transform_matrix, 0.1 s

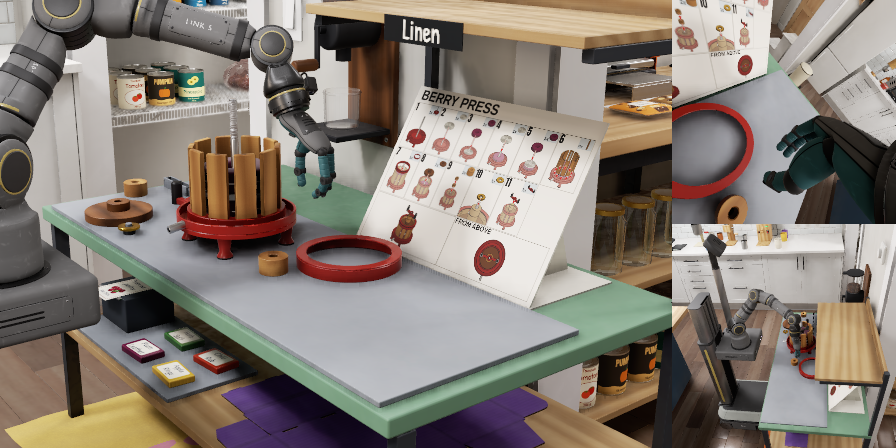R 493 -190 161, 0 17 -99, 8 -98 -17, 32, tips 13 17 104, 18 61 106, 3 62 105. Base. Camera -350 -1388 558, 57 77 -30, 80 -60 0
matrix: 0.997 0.081 0.001 0.493 0.080 -0.983 0.167 -0.190 0.014 -0.166 -0.986 0.161; gripper: 0.032; thumb: 0.013 0.017 0.104; index: 0.018 0.061 0.106; middle: 0.003 0.062 0.105
base: 0.000 0.000 0.000

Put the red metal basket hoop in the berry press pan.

matrix: 0.994 -0.102 0.041 0.527 -0.109 -0.964 0.244 -0.226 0.015 -0.247 -0.969 0.107; thumb: 0.013 0.018 0.104
